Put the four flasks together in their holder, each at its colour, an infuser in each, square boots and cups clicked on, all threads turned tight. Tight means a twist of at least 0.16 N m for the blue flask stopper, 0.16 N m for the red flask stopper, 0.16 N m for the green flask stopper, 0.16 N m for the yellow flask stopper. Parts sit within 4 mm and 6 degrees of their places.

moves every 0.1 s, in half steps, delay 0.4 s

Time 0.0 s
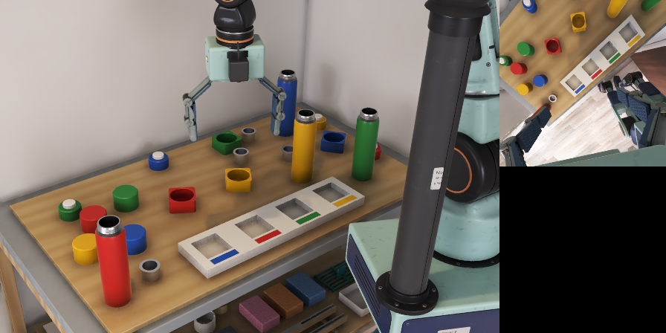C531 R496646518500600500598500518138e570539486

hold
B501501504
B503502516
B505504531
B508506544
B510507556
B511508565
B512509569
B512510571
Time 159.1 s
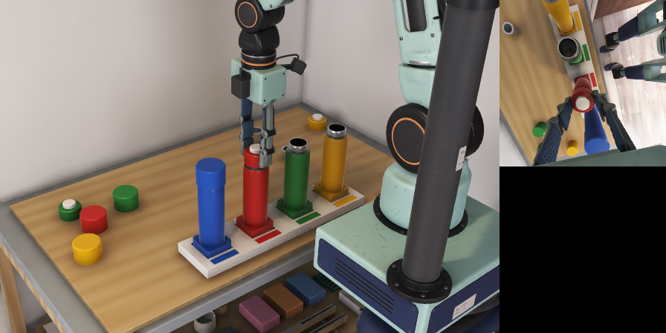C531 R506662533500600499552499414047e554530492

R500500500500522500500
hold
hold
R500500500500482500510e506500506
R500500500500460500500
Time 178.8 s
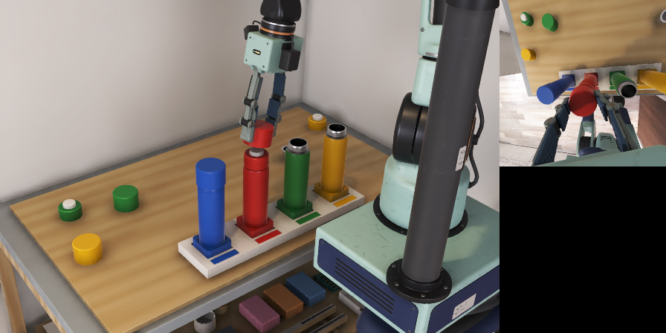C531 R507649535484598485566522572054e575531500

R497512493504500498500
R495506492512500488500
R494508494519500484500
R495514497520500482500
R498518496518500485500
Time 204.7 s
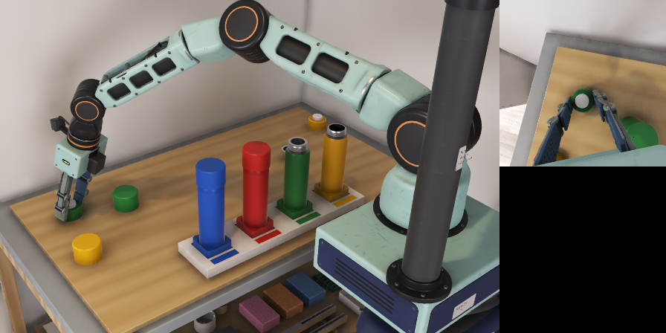C531 R407707549472595513542500591047e503599527

R566432511
R596434515499494497500e582412535
R612442516496484495500e596424542
R620450518493476496500e607434543
R620454518493470496500e614450543
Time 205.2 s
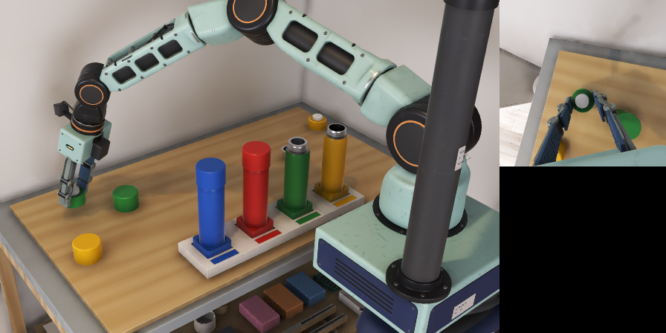C531 R411697550471595513542500591047e507591528

R620454518491466495500e619466543
R621454519491464495500e623480539
R619454523490460497500
R618454524490458497500
R619450523489458496500
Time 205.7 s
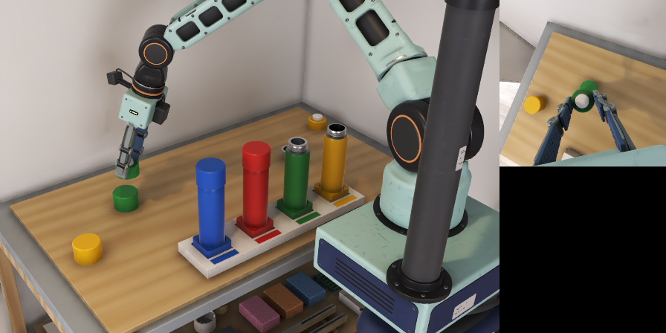C531 R442681554471596505523502597047e534569537

R618452517488458497500
R621456505488458497500e604510506
R622460491489460498500e600508497
R625462482488460500500
R626466473488462500500
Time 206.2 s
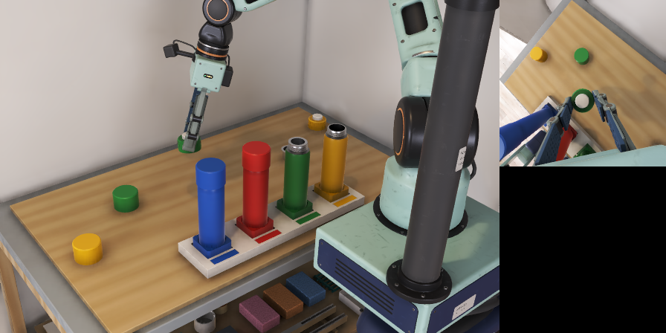C531 R475668560475596487487510599047e567565545

R623468469488466500500
R616472469489470498500
R596482476492476498500e562504474
R569494483494484499500
R535500493
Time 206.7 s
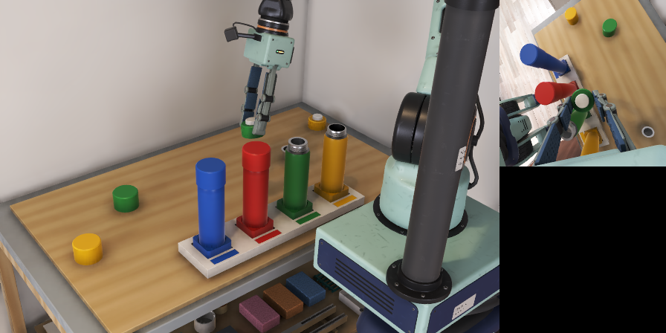C531 R508657557482594471453517586047e594565541

R511500497
hold
hold
R502514501
R502526501497500501500
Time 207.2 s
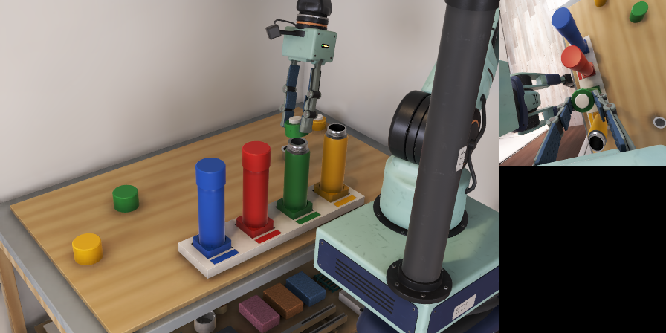C531 R527654552487592464441521578047e610565535

R502522497
R503510495502500501500
R505504491512500507500
R507504492521500515500
R506508494524500519500
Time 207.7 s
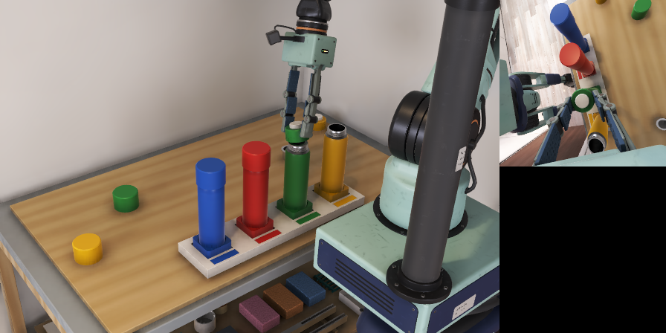C531 R527657552487592463441523577047e610567536

R502510497520500517500
R500506500510500511500
hold
hold
hold
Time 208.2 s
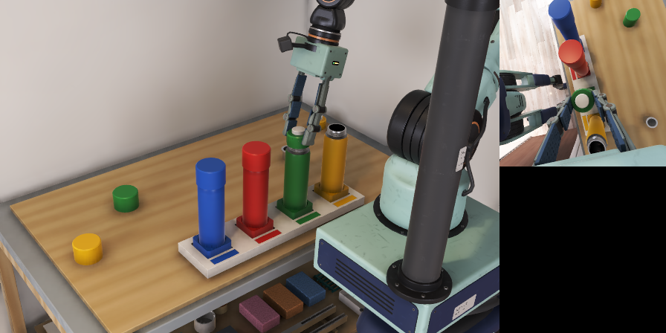C531 R528659550477595477439504579047e617564528

R498500499502500501510
hold
hold
hold
hold
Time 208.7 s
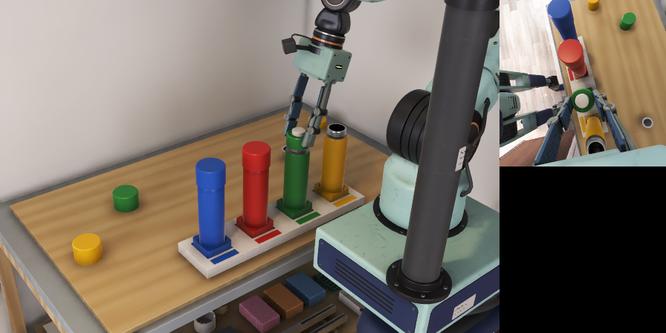C531 R528659550474594480439500579047e620564526

R500502500505490499500
R500502500512476496500
R498502499521456489500
R498502499528436484500e466486514
R499502497529426483500
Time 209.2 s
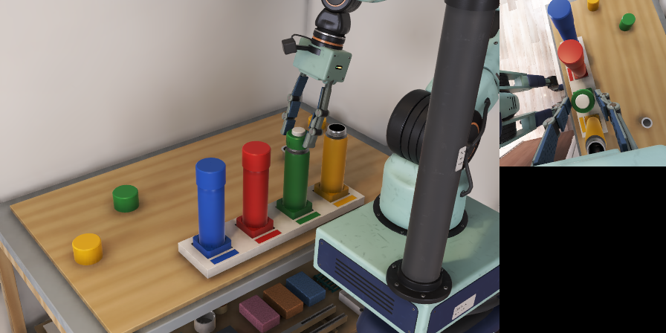C531 R528660550474595481438499579057e620564526

R499502497527424479500
R498502499519446484500
hold
hold
R502498501500500500500
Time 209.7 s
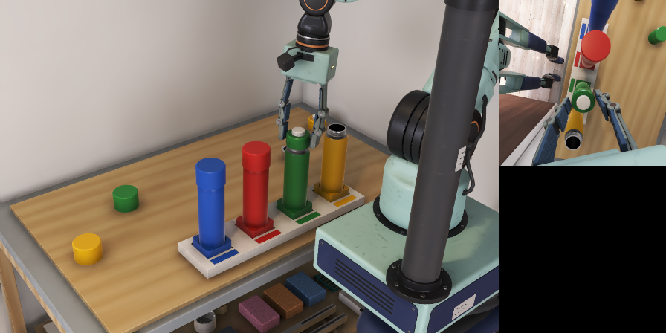C531 R528660550493600494407495535057e613561529

hold
R498500499500502500487
R500502500500514500500
R500502500500530500500
R498500499500558500500
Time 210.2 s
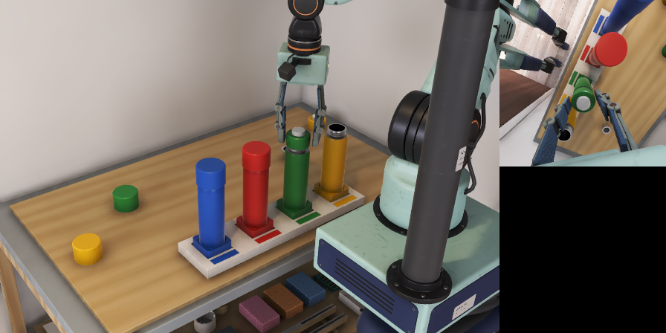C531 R528660550499600500402499519057e608559530

R498500499500588500494e475464476
R498500499500604500500
R498500499499606502500
R498500499500608500500
R499500502500608500500e458460465
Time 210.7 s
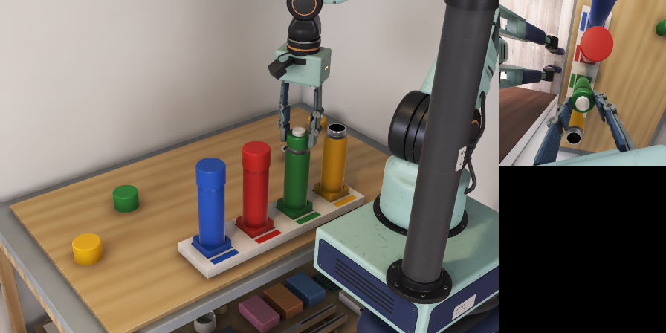C531 R528660550499600500414500550047e605555527

R499502502500608500500
R500502500500608500500
R500502500500608500500e457472467
R499502502500606500500
R499502502500608500500
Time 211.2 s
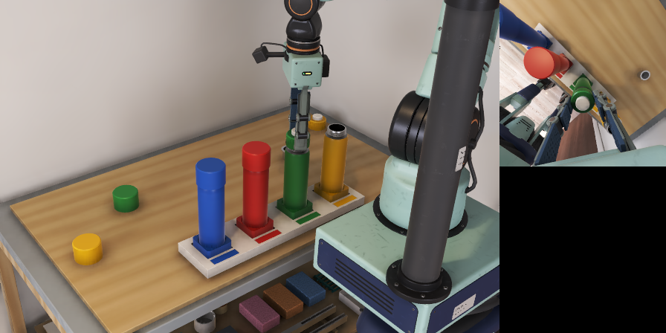C531 R527661550499600499497501600047e595543518

R499502502500606500500e463484476
R500502500500606500500
R502502501500608500500
R500502500500606500500
R500502500500606500500e479494488
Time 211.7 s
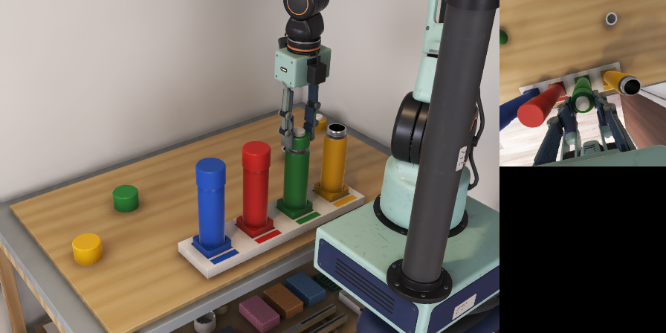C531 R527661550499600500584501554047e583535509

R500502500500608500500
R502502501499606502500
R500502500500608500500
R500502500500606500500
R500502500500608500500
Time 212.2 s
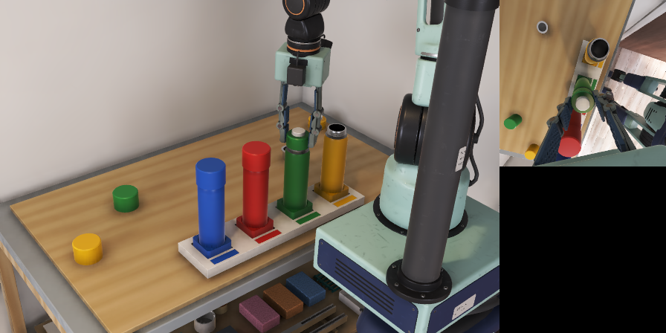C531 R528661550500600500590500457047e575532503

R500502500500608500500
R500500500500606500500e491498495
R500500500500606500500
R500500500500574500500
R500500500500530500500
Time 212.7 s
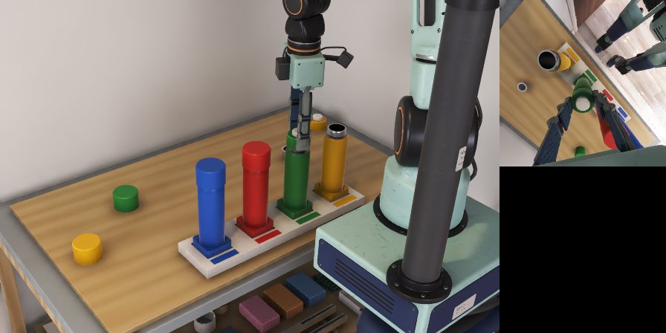C531 R528661550500600500510500401047e569531499

hold
hold
R500500500500484500510
R500500500500460500500
R500500500500430500500
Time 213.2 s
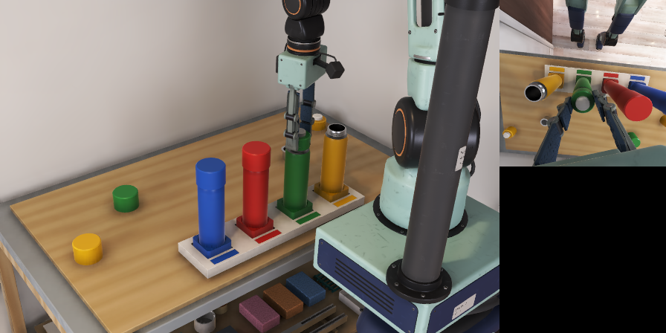C531 R528662550501600499449500414047e567531498

R500500500500404500500
R500500500499394502500e520502510
R500502500499394502500
R502502501500392500500
R500500500500390500500e519504511
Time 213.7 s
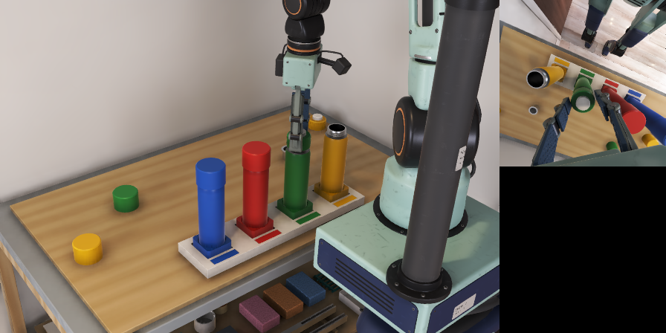C531 R528661550500600500486500401057e567531499

R498500499500394500500
R500500500500394500500
R501500498500392500500e527506516
R501500498500392500500
R502500501500394500500
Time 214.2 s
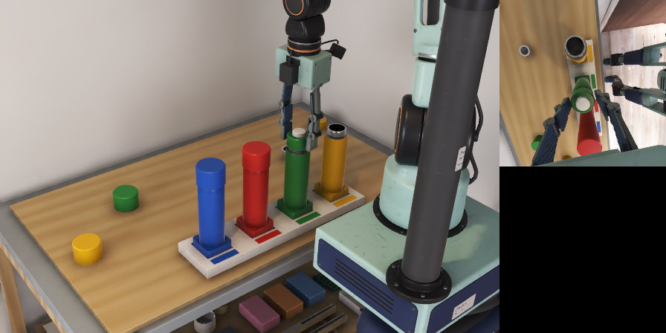C531 R528661550500600499578500437057e572532501

R498500499500394500500e534514525
R498500499500394500500
R502500501498394499500
R500500500498394499500
R498500499500394500500e545528534
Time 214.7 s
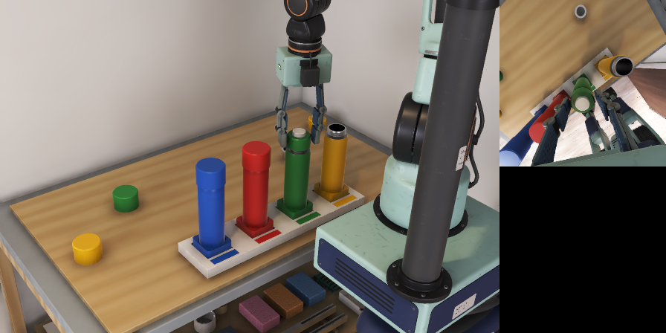C531 R528661550499600500594501533057e579533505

R500500500499392502500
R500500500499392502500
R499500502500394500500
R498502499500394500500e542542539
R500502500500392500500
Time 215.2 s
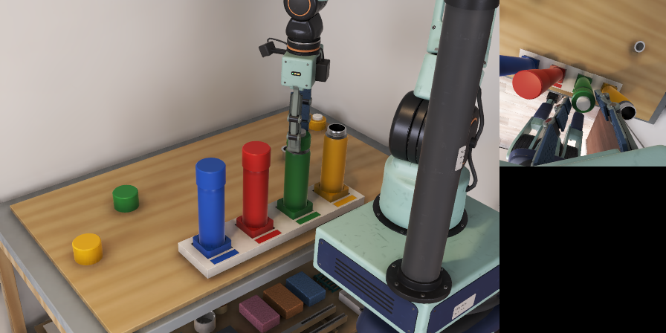C531 R528661550499600499521501598057e590539514

R500500500500392500500
R500500500500394500500e535548535
R500500500500402500500
R500500500500440500500
R498500499500480500500
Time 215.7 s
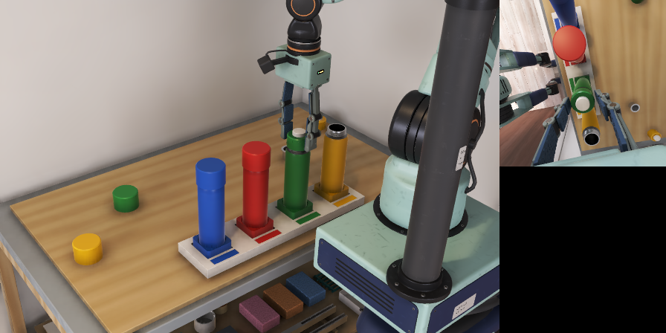C531 R528661550499600499427500568057e602550524

hold
R500500500500500500500
hold
R500500500500504500486
R500500500500518500500
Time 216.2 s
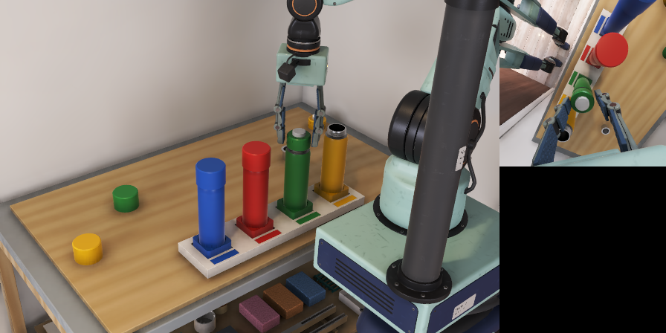C531 R527661550499600499402499518057e607559530

R500500500500538500500
R500500500500568500500e483474483
R500500500500594500500
R499500502500606500494
R499500502500608500500
R499500502500608500500e460460466
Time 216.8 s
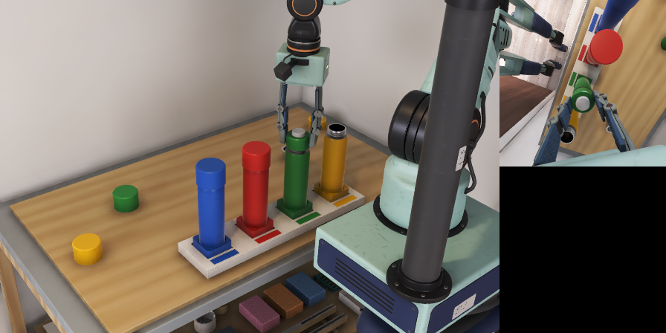C531 R528661550499600499405499532047e606556529

R500500500500606500500
R500500500500608500500
R502500501500608500500e457470467
R502500501498606499500
R502500501498608499500
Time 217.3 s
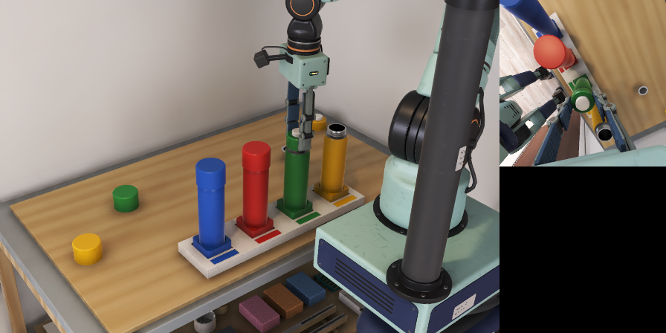C531 R527661550499600499472500596047e597545520

R500502500500606500500
R501502498501606498500e464484474
R500500500500608500500
R502500501500606500500
R502500501500606500500
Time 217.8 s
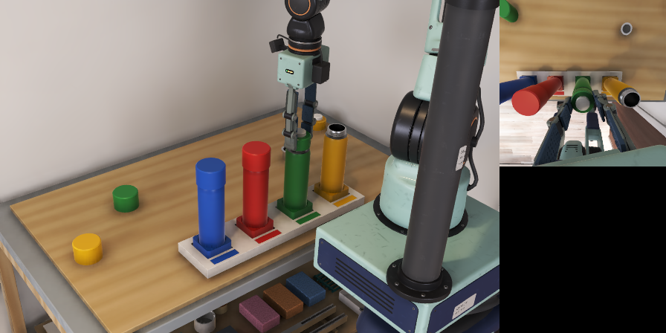C531 R528661550499600499568502574047e585536510

R501500498500606500500
R501500498500608500500e480494486
R501500498500608500500
R500500500500608500500
R498500499500608500500
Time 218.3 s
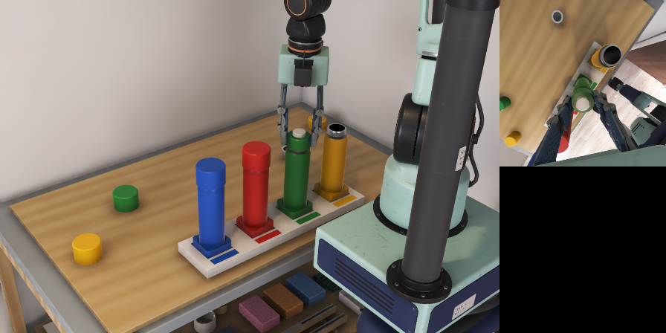C531 R528661550499600499598501481047e575533504

R498500499500606500500
R500500500500606500500
R500500500500608500500
R498500499500602500500e493500496
R498500499501562498500
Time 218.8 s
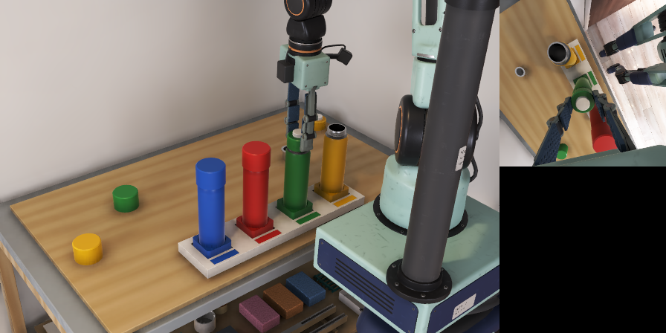C531 R528662550499600499534500406047e570531500

R500500500
hold
R500500500500500500500
R500500500500498500510
R500500500500482500500
